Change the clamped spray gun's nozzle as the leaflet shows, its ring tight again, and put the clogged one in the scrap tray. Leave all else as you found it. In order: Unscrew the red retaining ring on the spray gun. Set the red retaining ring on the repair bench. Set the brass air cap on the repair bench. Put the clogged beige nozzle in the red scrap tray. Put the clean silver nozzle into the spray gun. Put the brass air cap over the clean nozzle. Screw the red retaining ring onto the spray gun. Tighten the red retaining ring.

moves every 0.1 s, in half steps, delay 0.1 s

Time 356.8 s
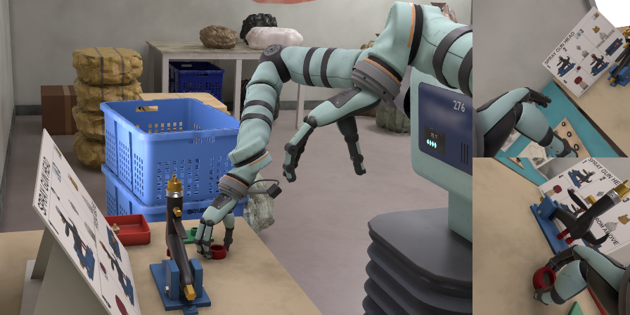C516 R497633555501600500425501433036t512512605i520561606m505561606e529547630 L534558454500600500596500527081t513510603i518411604m503410605e597531399

Rt501515498i500496499m500492498
Rt501516497
Rt501516497i499494499m500493498
Rt501516497i499493498m500492497
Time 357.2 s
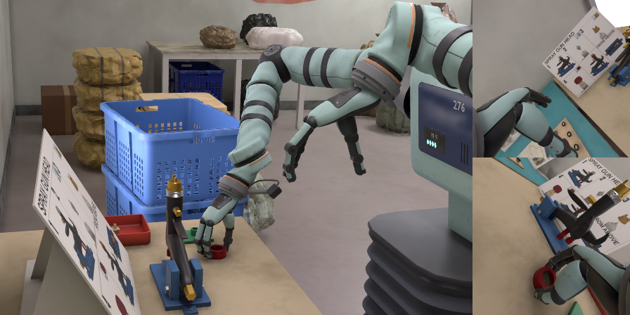C516 R497633555501600500425501433033t513514604i520561605m505560606e529547630 L534558454500600500596500527081t513510603i518411604m503410605e597531399

Ri499492498m500491497
hold
R503494500
R503478500
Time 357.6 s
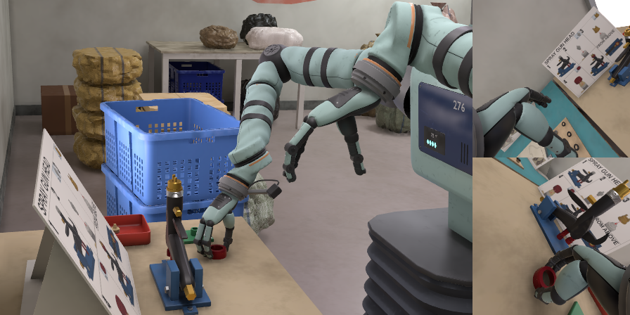C516 R497633555501600500425501433033t513514604i520560605m505560606e529547630 L534558454500600500596500527081t513510603i518411604m503411605e597531399

R501458498500504500500
R500436500499508502500
R502418501500512500500
R503402500500516500500t501517497m500491497
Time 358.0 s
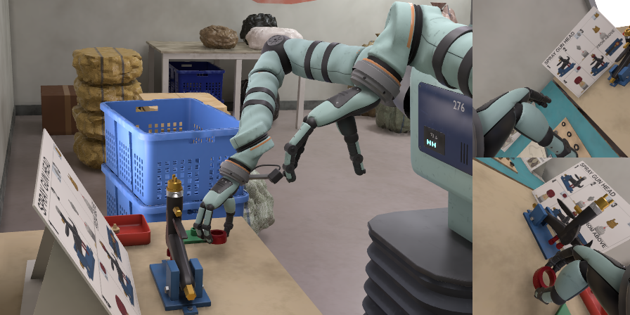C516 R497620555500600500422500438033t513514604i520560605m505560606e531539633 L534558454500600500596500527081t513510603i518411604m503410605e597531399

R500392497500516500500t501519496i499491498m500490496
R497388495500516500500t501521495i498490498m500489496
R494388489500516500500e513442498
R487392481501518498500
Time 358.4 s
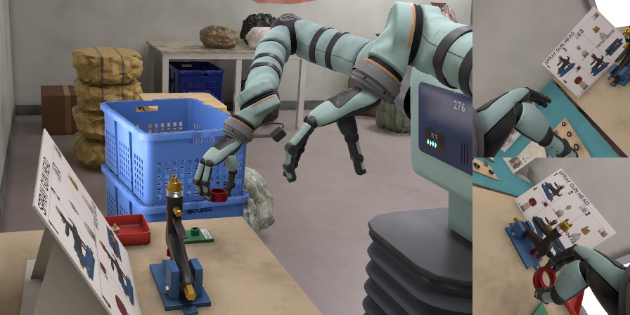C516 R496599554500600500415500447033t513514604i520560605m505559605e535530634 L534558454500600500596500527081t513510603i518411604m503410605e597531399

R480400472501516498500
R470426458500514500500
R462454449500514500500
R453478438502514501500
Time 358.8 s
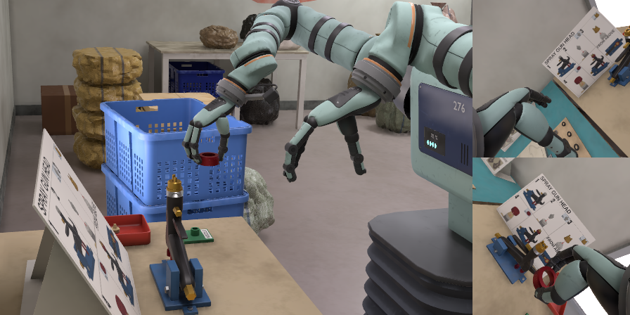C516 R491581547501600500410501457033t513515604i520560605m505559605e533521629 L534558454500600500596500527081t513510603i518411604m503410605e597531399

R447494433502514501500
R452504439499512502500
R464512453499510502500
R481524473
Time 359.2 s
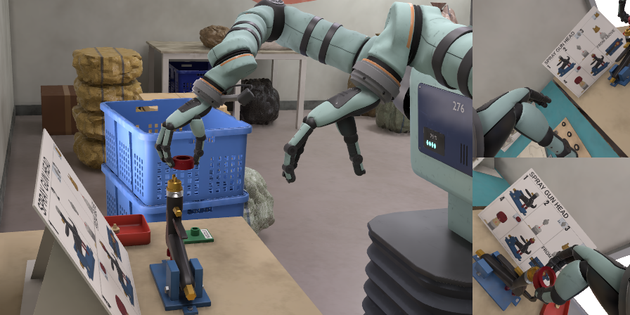C516 R480581533501600500406501466033t513515604i520560605m505559605e523521614 L534559454500600500596500527081t513510603i518411604m503410605e596531399

R494530492
R502520501
hold
hold
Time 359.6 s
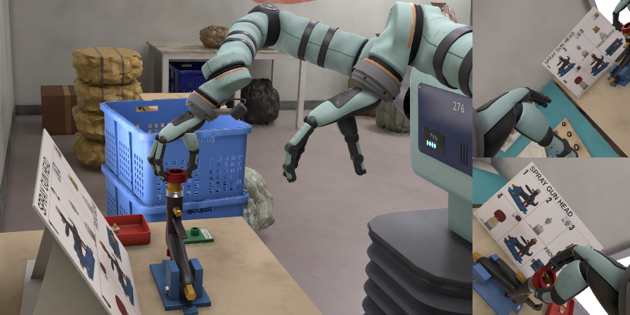C516 R478586531501600500405501468033t513515604i520560605m505559605e520524609 L534558454500600500596500527081t513510603i518411604m503410605e597531399

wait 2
R502498501
R499502502
R499504502
R499506502
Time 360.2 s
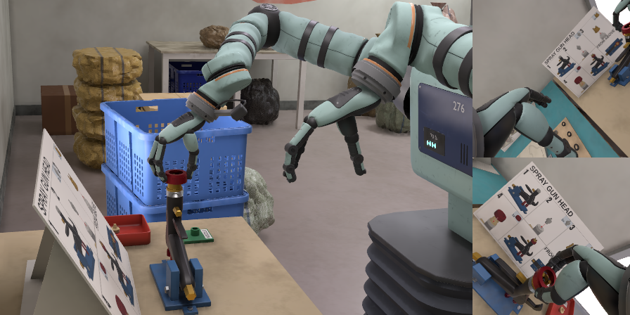C516 R478586531501600500405501468033t513515604i520560605m505559605e519524609 L534559454500600500596500527081t513510603i518411604m503410605e597531399

R502508501
R503506500
R503506500
R502506501499502502500
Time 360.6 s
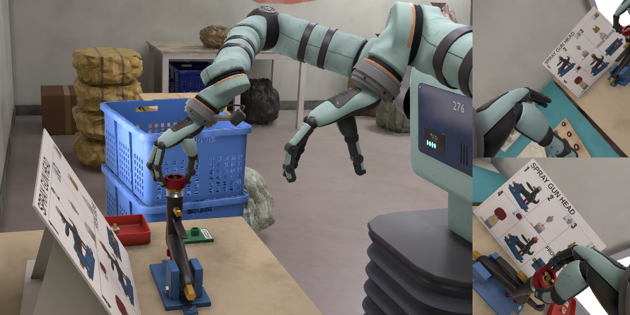C516 R478589531501600500405501467033t513515604i520560605m505559605e519525608 L534559454500600500596500527081t513510603i518411604m503410605e597531399

R502508501
R502508501500500500500
R502506501
hold
